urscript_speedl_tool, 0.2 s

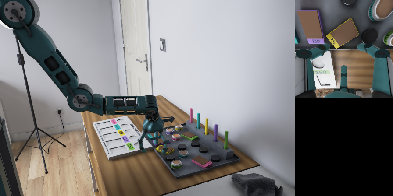R 1 580 1003, 0 100 0, -17 0 -99, 84, tips 0 -50 152, 43 25 152, -43 25 153. Base. Camera 618, -2 32 95, 100 6 0

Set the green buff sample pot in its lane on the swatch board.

speedl(in_tool([0.013, 0.009, -0.050, 0.00, 0.00, 0.22]), a=5)
rq_move(135)
set_thumb([0.000, 0.047, -0.003])
set_index([-0.043, -0.024, 0.000])
set_middle([0.043, -0.024, -0.005])
set_base([0.000, 0.000, 0.00])
